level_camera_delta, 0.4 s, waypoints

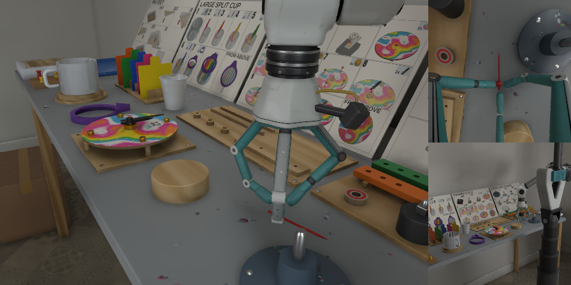R 89 287 401, 0 100 0, -96 0 -28, 19, tips 0 -16 167, 14 8 167, -14 9 167. Camera 284, 0 39 92, 100 0 0

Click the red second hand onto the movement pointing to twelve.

R501513503501499500499t500500500i500500500m500500500
